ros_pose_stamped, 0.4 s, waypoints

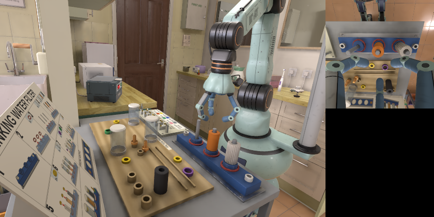R 285 79 175, -2 -1 -100, 52 86 -2, 52, tips 0 -34 135, 29 17 135, -29 17 135. Base. Camera 719 475 382, -49 -82 -31, -87 50 6
pose: {position: {x: 0.2854, y: 0.0791, z: 0.1751}, orientation: {x: -0.268, y: -0.963, z: 0.009, w: 0.009}}
gripper: {position: 0.0520}
thumb: {thumb_x: 0.0000, thumb_y: -0.0342, thumb_z: 0.1350}
index: {index_x: 0.0294, index_y: 0.0173, index_z: 0.1348}
middle: {middle_x: -0.0292, middle_y: 0.0170, middle_z: 0.1348}
base: {forward: 0.0000, left: 0.0000, turn_left: 0.000}

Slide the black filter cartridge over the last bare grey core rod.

pose: {position: {x: 0.4179, y: 0.1080, z: 0.1908}, orientation: {x: -0.267, y: -0.964, z: 0.007, w: 0.008}}
gripper: {position: 0.0530}
thumb: {thumb_x: 0.0000, thumb_y: -0.0341, thumb_z: 0.1350}
index: {index_x: 0.0297, index_y: 0.0174, index_z: 0.1349}
middle: {middle_x: -0.0295, middle_y: 0.0171, middle_z: 0.1349}
base: {forward: -0.0001, left: 0.0001, turn_left: 0.000}
